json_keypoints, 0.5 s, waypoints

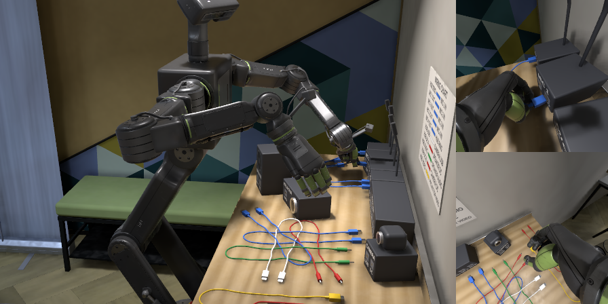R 413 -393 292, 29 46 -84, 60 -77 -21, 19, tips 15 30 125, 21 64 125, 4 64 125, -12 65 122, -27 67 109. L 541 383 31, 41 8 -91, 15 -99 -2, 0, tips 10 -51 101, 21 -40 102, 6 -45 63, -10 -43 56, -22 -42 51. Base. Camera 438 -1564 794, -19 92 -35, 98 20 0
{"right": {"points": [378.3, -447.2, 392.4, 401.5, -377.3, 295.7, 425.0, -407.8, 287.3], "thumb": [15.3, 29.9, 124.5], "index": [20.8, 64.3, 125.3], "middle": [4.2, 64.3, 124.8], "ring": [-12.2, 64.5, 121.8], "little": [-27.5, 67.0, 109.3]}, "left": {"points": [491.7, 372.8, 140.5, 542.2, 373.0, 31.2, 539.1, 392.8, 31.7], "thumb": [10.3, -51.0, 101.2], "index": [21.2, -40.4, 102.0], "middle": [6.4, -45.0, 62.8], "ring": [-10.5, -42.8, 56.0], "little": [-21.8, -41.7, 51.0]}, "base": [0.0, 0.0, 0.000]}

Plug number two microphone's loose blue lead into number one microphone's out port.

{"right": {"points": [380.0, -447.6, 391.9, 402.7, -377.3, 295.2, 426.4, -408.1, 286.6], "thumb": [15.4, 29.6, 124.6], "index": [20.7, 64.5, 125.3], "middle": [4.3, 64.5, 124.9], "ring": [-12.2, 65.1, 121.8], "little": [-27.6, 67.0, 109.3]}, "left": {"points": [513.7, 367.7, 148.9, 564.9, 369.0, 39.9, 560.9, 389.2, 40.3], "thumb": [22.5, -70.3, 85.1], "index": [26.3, -23.3, 84.6], "ring": [-10.7, -43.1, 55.8], "little": [-21.2, -41.0, 51.2]}, "base": [0.2, 0.0, 0.000]}
